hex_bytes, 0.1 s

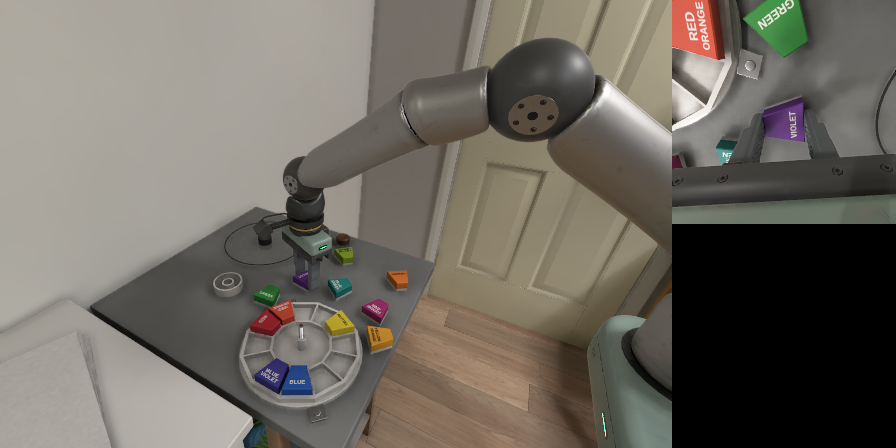R -49 457 553, 0 100 0, -61 0 79, 39. Base. Camera 1302, 1 51 86, 100 -3 0

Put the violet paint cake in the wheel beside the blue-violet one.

80080078D800800800AB6800800800
